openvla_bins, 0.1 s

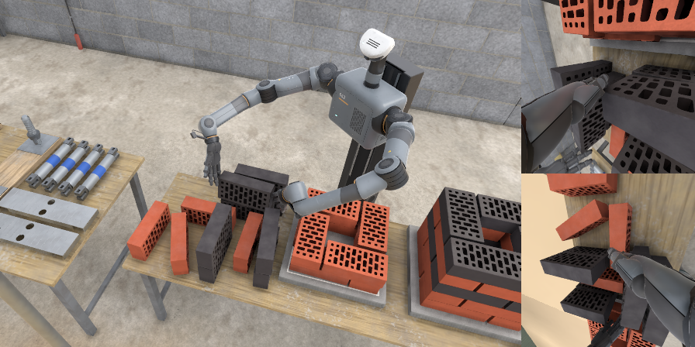R -170 -5 1562, 53 70 -47, -26 67 70, 28, tips 58 103 74, 33 143 96, 6 153 101, -24 157 75. L 23 154 1544, -82 45 36, -33 15 -93, 28, tips 58 -103 74, 33 -142 97, 6 -153 101, -22 -144 97. Base. Camera 1455, 5 -69 -72

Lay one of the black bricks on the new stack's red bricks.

128 128 128 128 128 128 76 128 128 128 128 128 128 128 128 128 128 128 128 128 128 128 128 128 128 75 128 128 128 128 128 128 128 128 128 128 128 128 128 128 128
